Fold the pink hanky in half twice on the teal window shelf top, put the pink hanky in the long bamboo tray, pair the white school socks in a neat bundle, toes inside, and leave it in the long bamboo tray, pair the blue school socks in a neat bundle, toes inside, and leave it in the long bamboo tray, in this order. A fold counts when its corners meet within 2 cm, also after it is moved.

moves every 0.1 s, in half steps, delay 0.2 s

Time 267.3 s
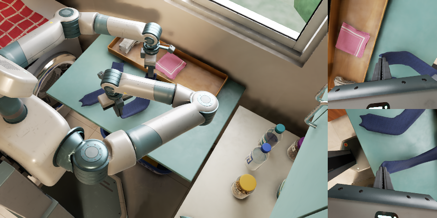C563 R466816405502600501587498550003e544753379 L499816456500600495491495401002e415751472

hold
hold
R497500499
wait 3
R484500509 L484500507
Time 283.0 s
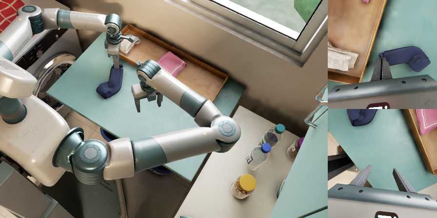C563 R498808409500600500595500531081e558745350 L457837482500599487493487401004e372764487

L492454473510506498500
L489426461514510498500
L485412443516518497500
L481412428516524497500
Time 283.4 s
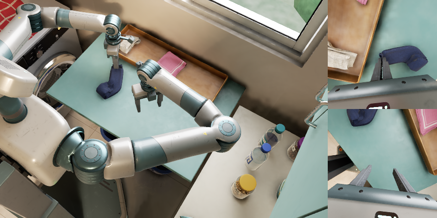C563 R498808409500600500595500531081e558745350 L457834479500600490492490401003e372762488

L476428412515532495500
L471448401515536495500
L463476394517540494500
L460498391519542494500
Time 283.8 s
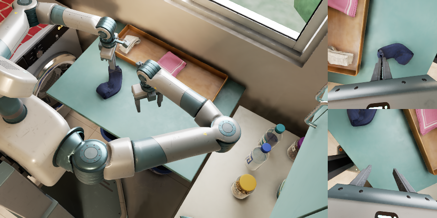C563 R498808409500600500595500531081e558745350 L454821468502600500478500402003e370755489

L457522399517540494500
L457538410515536495500e510524493
L462548425512530497500
L468552438509526496500
